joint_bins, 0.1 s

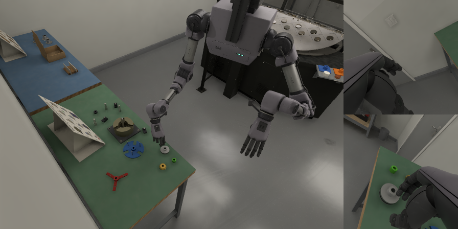R joints 0 4 81 39 -59 -63, 423 -211 59, 2 2 -100, 64 77 3, 37, tips 15 21 124, 23 73 125, 5 73 125, -11 40 66, -27 38 59. L joints 9 41 126 -145 91 -157, 441 271 410, 0 0 -100, -100 0 0, 96, tips 15 12 123, 26 -105 124, 5 -106 125, -16 -106 122, -40 -102 103. Torso joints 737. Base. Camera 1139 220 1193, -61 -31 -72, -50 86 5

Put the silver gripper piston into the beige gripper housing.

128 128 128 128 128 128 100 128 128 128 128 128 128 128 128 128 128 128 128 128 128 128 128 128 128 128 128 128 255 128 128 128 128 128 128 128 128 128 128 128 128 128 128 128 128 131 136 131
